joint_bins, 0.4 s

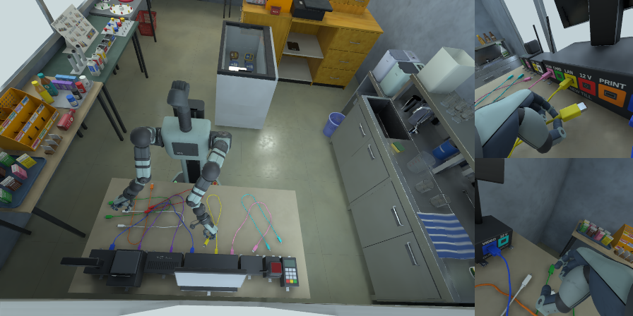R joints 147 -11 2 130 33 1 103, 456 -312 135, 42 0 -91, -1 -100 0, 22, tips 14 16 90, 13 64 91, 5 37 62, -8 34 56. L joints 117 -8 24 98 55 12 93, 569 167 34, 47 -15 -87, -30 -95 0, 0, tips 14 -30 90, 16 -44 92, 5 -38 53, -8 -35 48. Torso joints 689. Base. Camera 865 174 1336, -55 10 -83, 1 99 12

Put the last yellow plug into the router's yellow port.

128 128 128 128 128 128 128 71 128 128 128 128 128 128 128 128 128 128 128 128 149 138 130 142 129 121 124 0 128 128 128 128 128 128 128 128 128 128 128 128 128 128 128 128
